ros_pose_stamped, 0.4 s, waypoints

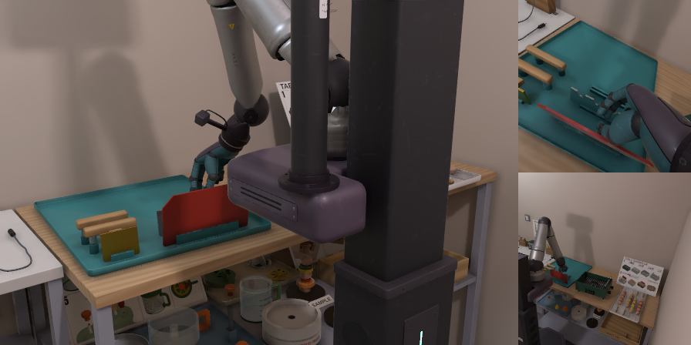R 425 56 98, -11 29 -95, 99 2 -11, 10, tips 15 39 123, 24 64 125, 6 64 125, -10 40 66, -21 39 59. Base. Camera -650 665 520, 78 -56 -29, -59 -81 -1
pose: {position: {x: 0.4245, y: 0.0559, z: 0.0977}, orientation: {x: -0.698, y: -0.699, z: -0.066, w: 0.142}}
gripper: {position: 0.0104}
thumb: {thumb_x: 0.0153, thumb_y: 0.0387, thumb_z: 0.1228}
index: {index_x: 0.0236, index_y: 0.0638, index_z: 0.1249}
middle: {middle_x: 0.0064, middle_y: 0.0643, middle_z: 0.1252}
ring: {ring_x: -0.0096, ring_y: 0.0404, ring_z: 0.0662}
little: {little_x: -0.0210, little_y: 0.0392, little_z: 0.0595}
base: {forward: 0.0000, left: 0.0000, turn_left: 0.000}

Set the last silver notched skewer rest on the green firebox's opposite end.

pose: {position: {x: 0.4197, y: 0.0562, z: 0.0963}, orientation: {x: -0.697, y: -0.700, z: -0.066, w: 0.142}}
gripper: {position: 0.0281}
thumb: {thumb_x: 0.0154, thumb_y: 0.0206, thumb_z: 0.1246}
middle: {middle_x: 0.0063, middle_y: 0.0646, middle_z: 0.1253}
ring: {ring_x: -0.0096, ring_y: 0.0405, ring_z: 0.0663}
little: {little_x: -0.0213, little_y: 0.0393, little_z: 0.0590}
